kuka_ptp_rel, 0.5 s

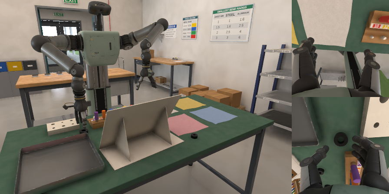R joints 93 39 -124 86 -58 4 -43, 558 -288 67, 0 0 -100, -100 -1 0, 62, tips 0 -41 145, 23 39 147, 0 39 146, -23 39 146. L joints 124 40 -138 126 -56 7 -102, 427 229 195, 0 0 -100, 0 -100 0, 126, tips 0 76 145, 23 -74 147, 0 -74 147, -23 -74 147. Torso joints 830. Base. Camera 1600 -456 537, -82 48 -30, 50 86 0

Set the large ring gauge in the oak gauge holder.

R: PTP_REL {A1 -0.74, A2 -0.22, A3 -0.01, A4 -1.00, A5 0.45, A6 0.53, A7 -0.59}
R: GRIP(60.9)
